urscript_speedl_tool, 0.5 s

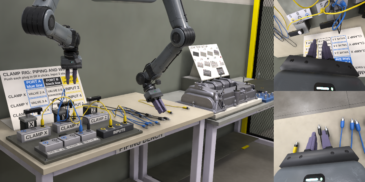R 148 490 1676, 49 75 -45, -67 0 -74, 20. L -313 311 1538, -7 97 21, -95 0 -31, 21. Base. Camera 537, 1 22 97, 100 -2 0

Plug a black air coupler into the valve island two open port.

speedl(in_tool([0.000, -0.003, 0.066, 0.00, 0.09, 0.01]), a=5) # right
rq_move(254) # right
speedl(in_tool([0.000, 0.000, 0.000, 0.00, 0.00, 0.00]), a=5) # left
rq_move(198) # left
set_base([0.000, 0.000, 0.000])
